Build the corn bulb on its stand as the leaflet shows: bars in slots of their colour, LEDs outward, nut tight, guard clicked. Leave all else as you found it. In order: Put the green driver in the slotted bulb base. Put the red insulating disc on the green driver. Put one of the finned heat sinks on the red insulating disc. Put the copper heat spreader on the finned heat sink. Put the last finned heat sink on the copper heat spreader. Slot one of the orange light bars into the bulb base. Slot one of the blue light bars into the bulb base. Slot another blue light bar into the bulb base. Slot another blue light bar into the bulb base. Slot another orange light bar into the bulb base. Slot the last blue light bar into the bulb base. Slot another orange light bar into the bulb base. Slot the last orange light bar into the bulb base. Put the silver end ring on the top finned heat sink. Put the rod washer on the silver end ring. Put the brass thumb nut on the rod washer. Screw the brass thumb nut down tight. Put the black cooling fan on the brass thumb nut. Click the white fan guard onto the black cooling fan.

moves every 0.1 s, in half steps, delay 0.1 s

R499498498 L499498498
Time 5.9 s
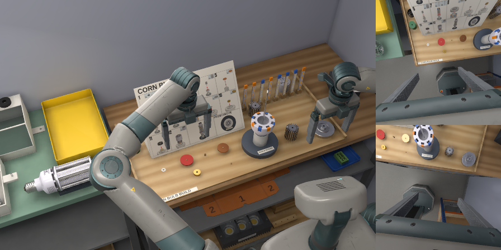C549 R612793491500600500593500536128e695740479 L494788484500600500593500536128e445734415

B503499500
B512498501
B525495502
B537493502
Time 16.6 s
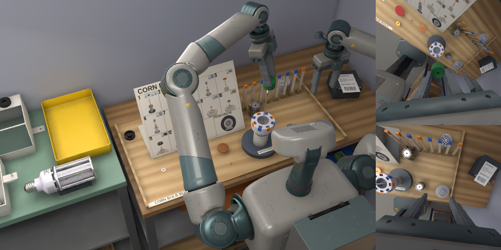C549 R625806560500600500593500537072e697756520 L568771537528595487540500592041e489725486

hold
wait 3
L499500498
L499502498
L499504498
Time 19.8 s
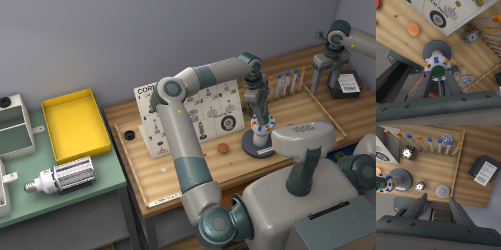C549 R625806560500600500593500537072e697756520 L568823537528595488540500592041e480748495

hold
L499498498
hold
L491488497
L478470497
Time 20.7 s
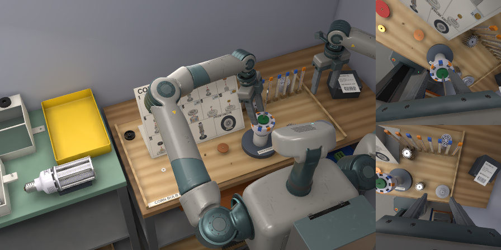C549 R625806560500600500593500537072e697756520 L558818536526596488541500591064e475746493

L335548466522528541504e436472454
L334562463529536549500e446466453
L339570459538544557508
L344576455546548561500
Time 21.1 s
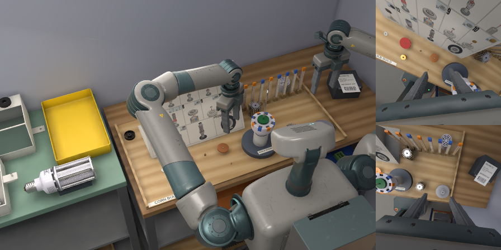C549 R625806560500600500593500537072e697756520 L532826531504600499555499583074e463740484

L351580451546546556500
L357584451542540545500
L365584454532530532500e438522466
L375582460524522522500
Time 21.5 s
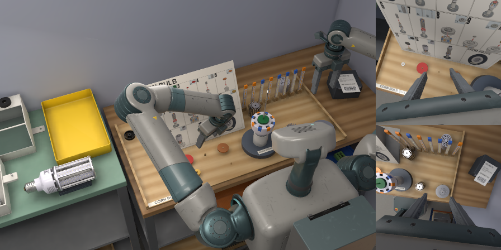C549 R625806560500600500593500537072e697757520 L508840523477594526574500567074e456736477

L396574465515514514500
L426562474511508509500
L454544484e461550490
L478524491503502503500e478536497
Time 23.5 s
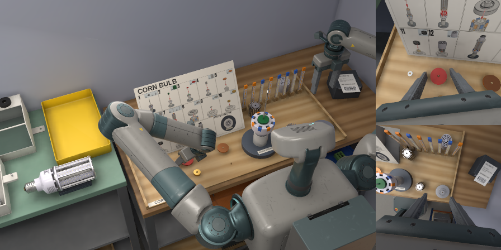C549 R625806560500600500593500537072e697756520 L490860518472588537580500560074e442752473

hold
hold
L499498498500500500472
hold
hold
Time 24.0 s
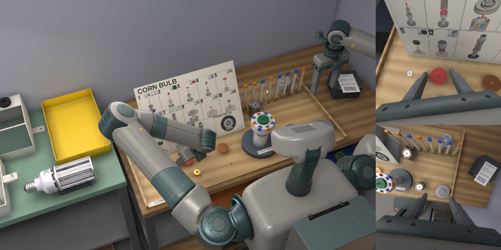C549 R625806560500600500593500537072e697756520 L490860518472588537580500560056e442752474

hold
L506482500
L516450503
L534412508e527432493
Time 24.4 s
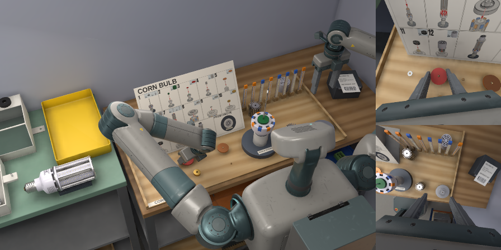C549 R625806560500600500593500537072e697756520 L490859518472588537580501560051e442752474

L554378511502500499500e544406492
L571360512502508499500e554394486
L584352512500520500500
L590352512500534500500
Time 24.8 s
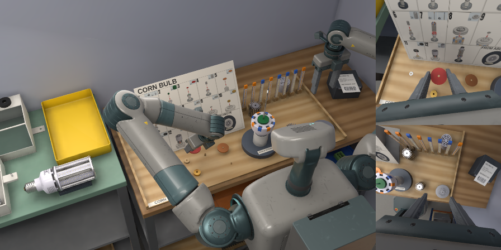C549 R625806560500600500593500537072e697756520 L499840521472588538581500559051e448739472

L596352510500544500500
L601354511500550500500e531422460
L605358511500552500500e530430463
L608360515500550500500e535440472
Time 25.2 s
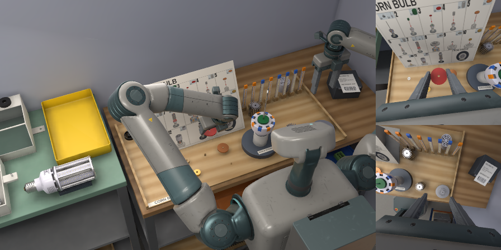C549 R625806560500600500593500537072e697756520 L515816523482588544593500538051e454724466

L611364516502546499500e540448482
L612366520502536499500e555452494
L613370523e573452505
L618376530e594454515
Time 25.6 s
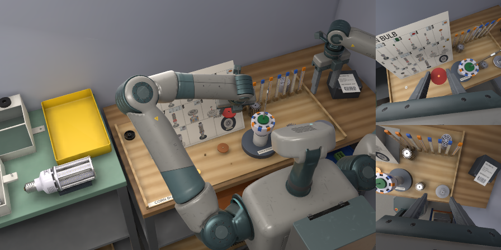C549 R625806560500600500593500537072e697756520 L533794526493588547599501514051e461714462

L620382538e609458523
L623396546e617466528
L623416552e622480537
L607452549e608494540
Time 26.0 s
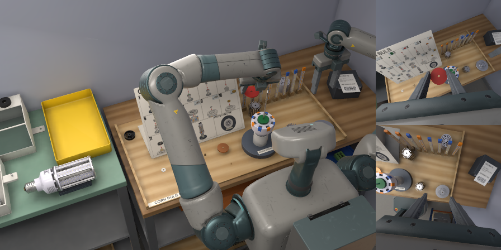C549 R625806560500600500593500537072e697756520 L553776533494588547599501512051e478706465

L580498537e580508537
L547528520e546514529
R497496497 L522536508e520514521
L506526500e507510515
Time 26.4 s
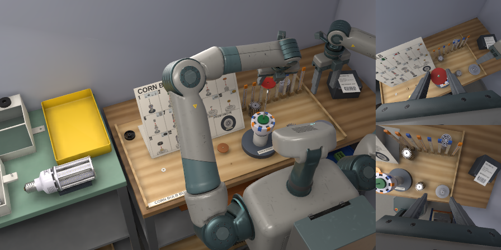C549 R625806560500600500593500537072e697756520 L566775539494588547599501512051e493706471

Le501508510
L499506496
hold
hold
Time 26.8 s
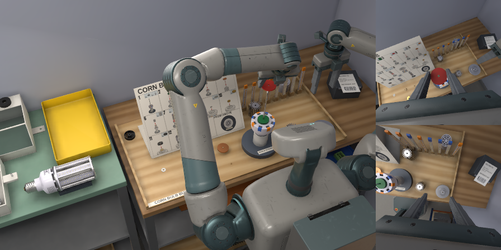C549 R625806560500600500593500537072e697756520 L566778539494588547599500512051e493707472

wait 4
L499496496
hold
hold
L499498496
L499502496
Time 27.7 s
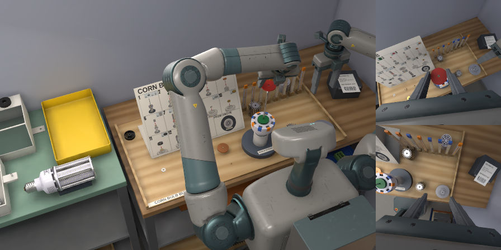C549 R625806560500600500593500537072e697756520 L566778539494588547599500512051e493707472

L499504496
L499508498
L499510498
L499510498
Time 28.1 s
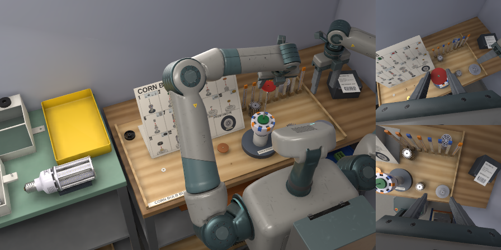C549 R625806560500600500593500537072e697756520 L566779539494588547599500512051e493707473

L499510496
L499510496
L499508496
hold
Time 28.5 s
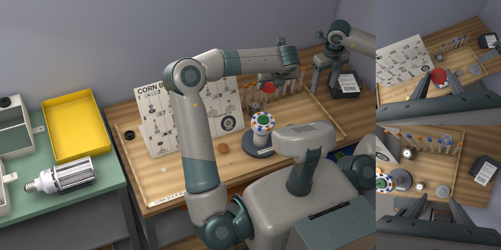C549 R625806560500600500593500537072e697756520 L566781539494588547599500512051e493708473

hold
hold
hold
L499528496
L499560498e504518520
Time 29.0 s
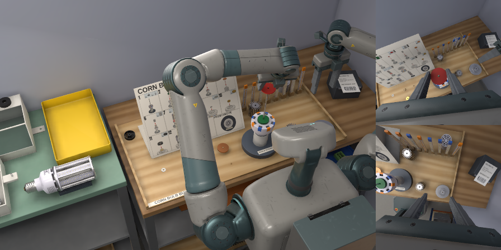C549 R625806560500600500593500537072e697756520 L566781539494588547599500512050e493708473

L499598498e506530532
L497618499e508538537
L497632499e511548545
L497636499e514554548
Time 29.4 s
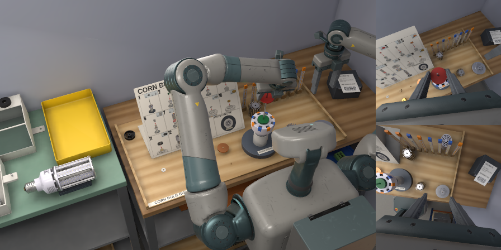C549 R625806560500600500593500537072e697756520 L566796539494588547599500512049e494711477

L497624499e516554547
L497608499e516550541
L499582498e515540533
L499556498e510530524
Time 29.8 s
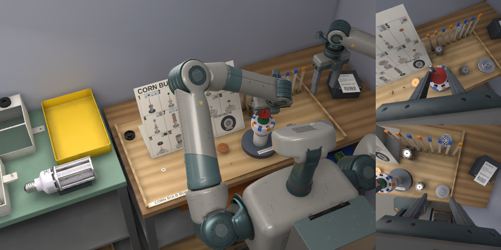C549 R625806560500600500593500537072e697756520 L566816539494588547599500512049e496719484

L499530498500500500500e507518515
Le503510508
hold
hold
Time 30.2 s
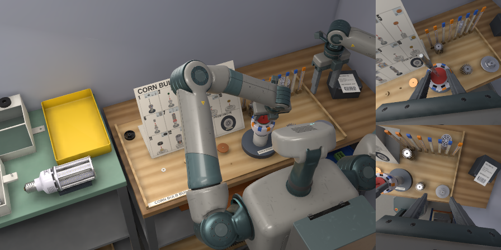C549 R625806560500600500593500537072e697756520 L566822539494588547599500512049e498723487

L497498499500500500525
hold
hold
L499498496
R496502495 L500494494
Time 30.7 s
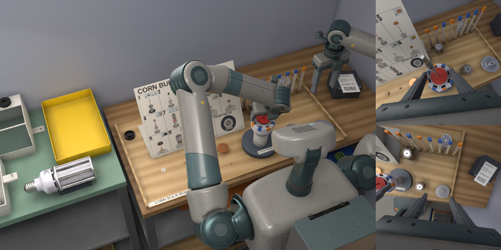C549 R625806560500600500593500537072e697756520 L566822540494588547599500512074e497723487

R482522489502500499500 L497476486496500499500
R462550481 L491454473489500497500
R442580471e478510524 L472442442478500497500
R426602461e471516533 L449444411469500496500
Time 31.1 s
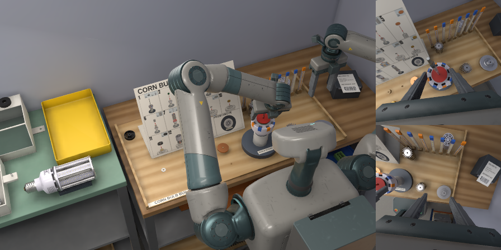C549 R621810559500600500593500537072e696757521 L566818537495590544599500512074e496722486

R420616455e462514538 L420456394463500496500
R418620451 L396466396463500496497
R422614454 L374474411465500497500e365514450
R429600458 L359478431467500496500e361524445
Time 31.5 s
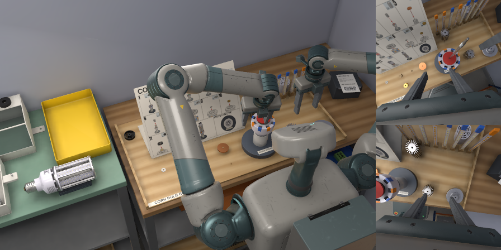C549 R609829552501600500593499537072e690759526 L553811522497596527599499512071e481719479

R447582467 L349480453468500498500e365534444
R465562476 L347480471470500497497e374542445
R481538487 L348480485472500499500e388546449
L355482496474500498500e404544454
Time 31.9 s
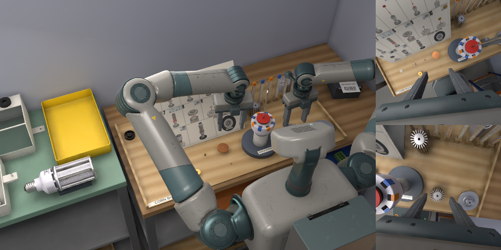C549 R600843547501600500593499537072e683762533 L529808515500600510599499512068e459723470

L377488497
L405494494
L443498494496500501500
hold
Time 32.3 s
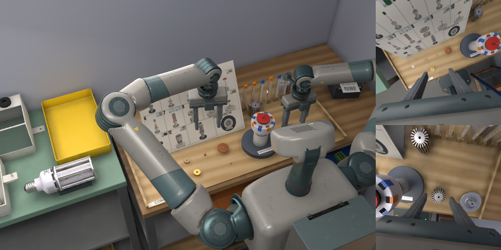C549 R600844547500600500593500537072e682763533 L510806514501600500599499512068e444729462

hold
R501498497
hold
L499498496
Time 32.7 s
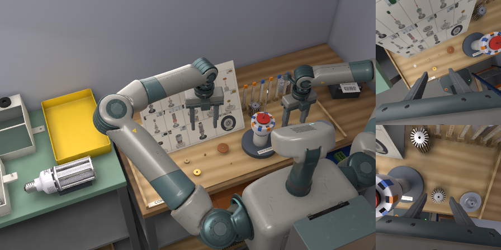C549 R600844547500600500593500537072e683763533 L508806514500600500599500512068e443730460

R499506498
R499520498500502500500
R502532499
R502534499
R499526498
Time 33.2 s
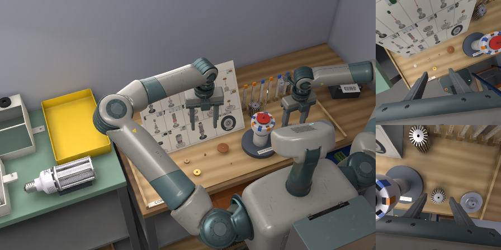C549 R600847547500600500593500537072e682764534 L508806514500600500599500512068e443730460

hold
hold
hold
hold
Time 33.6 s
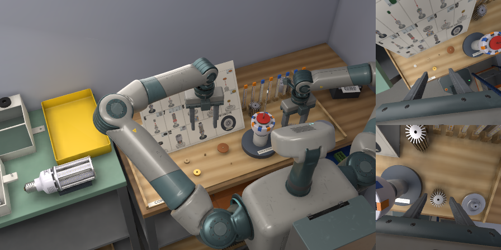C549 R600850547500600500593500536072e682766534 L508806514500600500599500512068e443730460

R499498498500500500469
hold
hold
hold
R499478496
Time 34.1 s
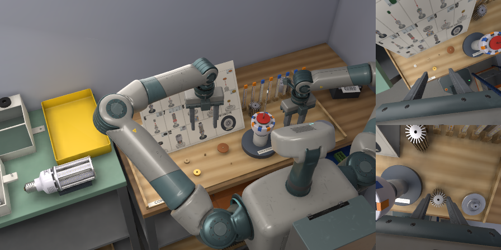C549 R600850547500600500593500536051e682766534 L508806514500600500599500512068e443730460

R497446497
R494402496
R492364496e496440487
R492342494e493430485
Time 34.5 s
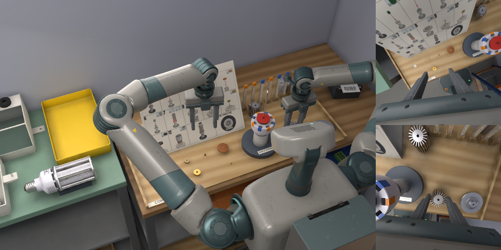C549 R600844547500600500593500536051e683764533 L508806514500600500599500512068e443730460

R491332497e488420483
R491328499
R492328501
R487328500e472426486
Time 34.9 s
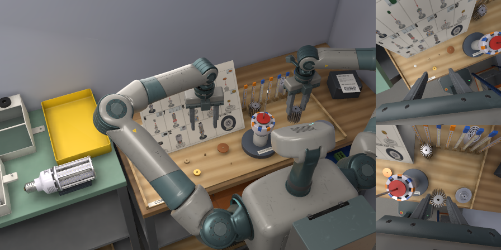C549 R599818547500600500593500536051e682752530 L508806514500600500599500512068e443730460

R478332499e461422490
R460336492e443416494
R440342484e425412497
R420354474e409410499
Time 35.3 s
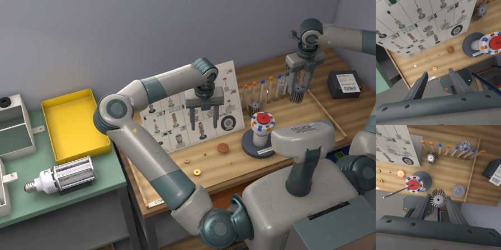C549 R596791547500600500593500536051e677740528 L508806514500600500599500512068e443730460

R404364466e396410497
R392380460500498500500e389416495
R386400456e386426494
R398438458e402446497
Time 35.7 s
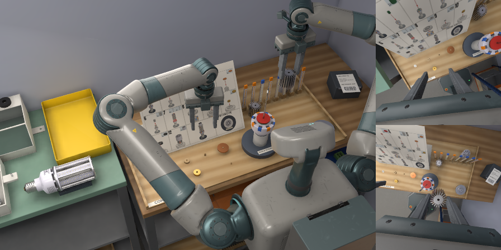C549 R582769543500600500593500537051e662725527 L508806514500600500599500512068e443730460

R422484467
R451518480
R478532491
R492526496
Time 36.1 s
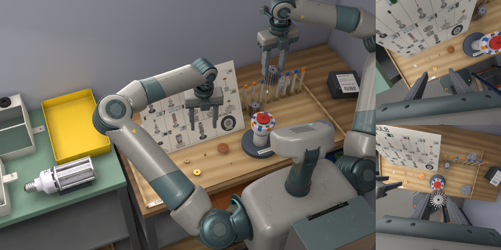C549 R567763537501600500593499537051e648718527 L508806514500600500599500512068e443730460

hold
hold
hold
hold
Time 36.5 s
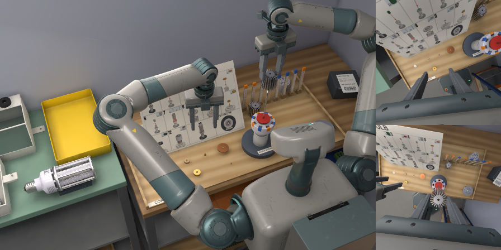C549 R566766537500600500593500537051e648719528 L508806514500600500599500512068e443730460

R501500497
hold
R502504499
R502506499
R501508497
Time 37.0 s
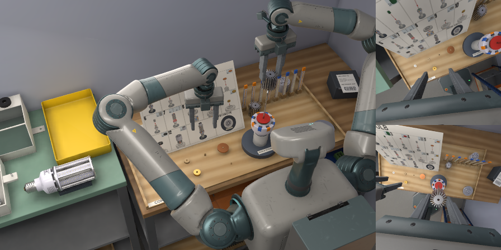C549 R566767537500600500593500537051e648719528 L508806514500600500599500512068e443730460

R501508497
R501510497
R499510498
R499508498
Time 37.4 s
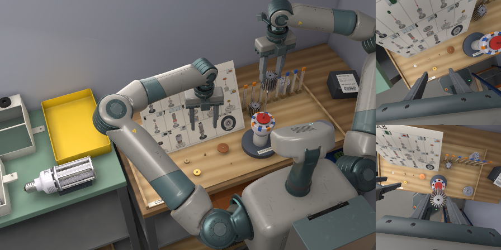C549 R566768537500600500593500537051e649720529 L508806514500600500599500512068e443730460

hold
hold
R501498496
hold
hold
